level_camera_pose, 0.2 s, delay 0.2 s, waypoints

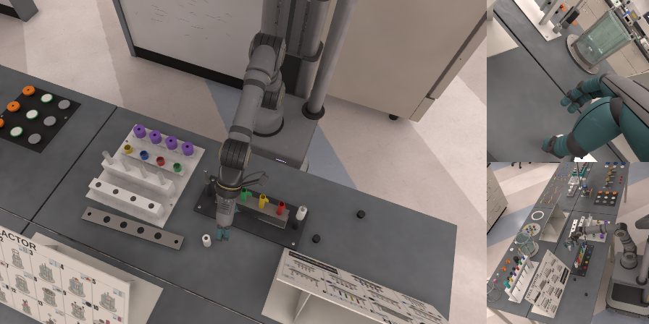R -26 864 307, 0 100 0, -29 0 -96, 45, tips 13 11 105, 20 68 105, 6 68 105. Base. Camera 990, 2 86 50, 100 -2 0
R494716327500600500471500404045t500500500i500500500m500500500 B500500500

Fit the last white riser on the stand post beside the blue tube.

R482726325499600500473499404045
